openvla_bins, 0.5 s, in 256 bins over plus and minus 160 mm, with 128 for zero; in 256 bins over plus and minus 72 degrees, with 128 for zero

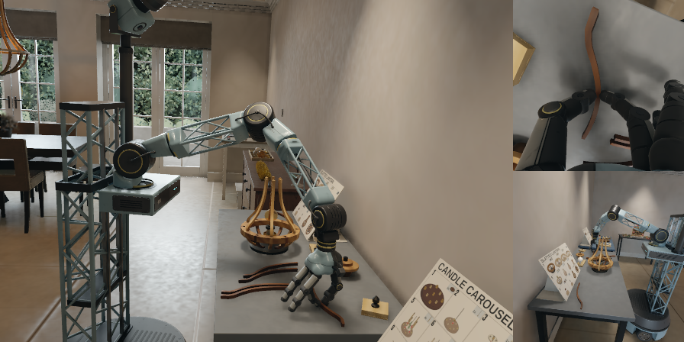R 208 414 1298, -5 98 20, -94 2 -33, 4, tips 0 -16 175, 30 115 165, 0 12 178, -30 114 165. Base. Camera 674, 5 -98 -20

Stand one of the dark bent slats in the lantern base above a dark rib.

99 101 122 129 102 122 0 128 128 128 128 122 132 128 128 128 128 118 134 128 128 128
